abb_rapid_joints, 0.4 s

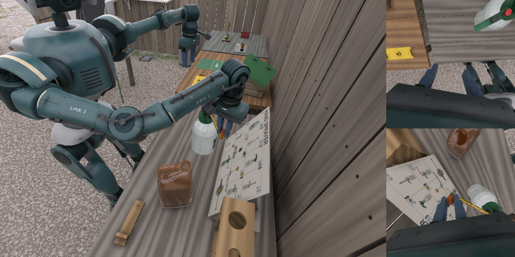R joints 80 4 -52 52 57 -112 150, 588 -70 304, 0 -1 -100, -93 36 0, 17. L joints 93 74 -74 119 -79 108 -150, 359 326 345, -2 1 -100, -30 -96 0, 59. Torso joints 437. Base. Camera 594 -553 746, -16 72 -68, 97 25 3
T_ROB_R: MoveAbsJ [80.1,3.5,-51.7,52.2,57.0,-112.2,149.8], vmax, fine, tool0;
T_ROB_R: g_MoveTo 16.8;
T_ROB_L: MoveAbsJ [93.4,73.9,-73.5,119.4,-78.6,107.5,-149.8], vmax, fine, tool0;
T_ROB_L: g_MoveTo 59.0;
Set_torso [437.2];
Set_base [0.0,0.0,0.0];

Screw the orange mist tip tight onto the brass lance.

T_ROB_R: g_MoveTo 0.0;
Set_base [0.1,0.0,0.0];
